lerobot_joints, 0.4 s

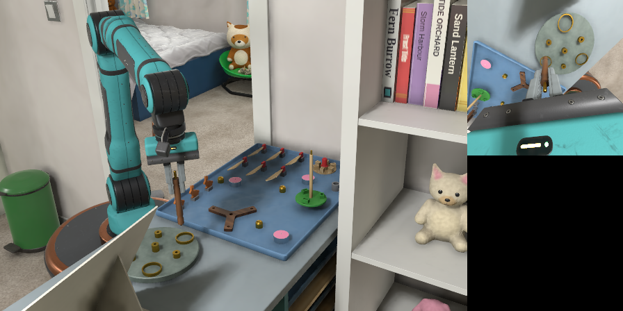R joints 35 7 92 0 82 -166, 609 -377 963, 0 1 -100, -75 -67 -1, 14. Camera 1265 -1148 1494, -49 76 -42, 85 52 -6
{"j1.pos": 34.7, "j2.pos": 6.7, "j3.pos": 91.7, "j4.pos": 0.5, "j5.pos": 81.8, "j6.pos": -166.4, "grip.pos": 12}

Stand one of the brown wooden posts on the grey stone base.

{"j1.pos": 36.6, "j2.pos": 9.4, "j3.pos": 92.1, "j4.pos": -0.1, "j5.pos": 78.5, "j6.pos": -168.8, "grip.pos": 0}
